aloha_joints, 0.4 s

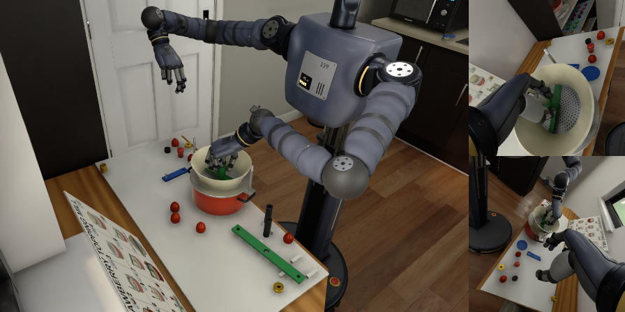R joints 32 75 -16 105 116 -95 -63, 402 -358 301, 0 0 -100, 0 100 0, 55, tips 14 12 125, 23 82 126, 6 82 126, -10 40 66, -22 40 59. L joints 72 22 -98 119 34 -66 70, 403 -67 140, -1 -6 -100, -77 63 -3, 22, tips 14 -25 124, 25 -62 126, 7 -63 126, -10 -43 56, -22 -42 51. Torso joints 781. Camera 925 634 827, -51 -63 -59, -80 59 6
[1.255, 0.381, -1.710, 2.085, 0.586, -1.157, 1.220, 0.23, 0.014, -0.025, 0.124, 0.025, -0.062, 0.126, 0.007, -0.063, 0.126, -0.010, -0.043, 0.056, -0.022, -0.042, 0.051, 0.561, 1.307, -0.272, 1.833, 2.025, -1.650, -1.093, 0.57, 0.014, 0.012, 0.125, 0.023, 0.082, 0.126, 0.006, 0.082, 0.126, -0.010, 0.040, 0.066, -0.022, 0.040, 0.059, 0.781]

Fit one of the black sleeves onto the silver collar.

[1.299, 0.379, -1.698, 2.105, 0.633, -1.173, 1.227, 0.46, 0.015, -0.018, 0.124, 0.024, -0.077, 0.126, 0.007, -0.077, 0.126, -0.010, -0.042, 0.060, -0.022, -0.041, 0.055, 0.562, 1.307, -0.272, 1.833, 2.025, -1.651, -1.092, 0.57, 0.015, 0.011, 0.125, 0.023, 0.082, 0.126, 0.006, 0.082, 0.126, -0.010, 0.040, 0.066, -0.022, 0.040, 0.059, 0.780]
